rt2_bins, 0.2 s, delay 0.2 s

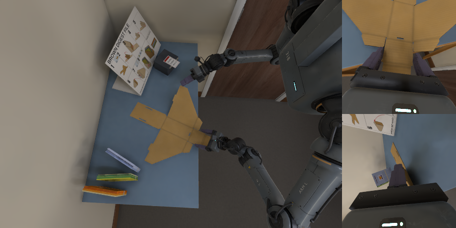R 467 -133 939, 79 36 -50, -43 -27 -86, 0. L 352 155 839, 70 -31 -65, -40 -92 0, 83. Base. Camera 529 421 1828, 0 -38 -93, -100 -5 2

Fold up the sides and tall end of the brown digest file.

0 123 117 104 123 126 134 255 128 128 128 128 128 128 47 128 128 128
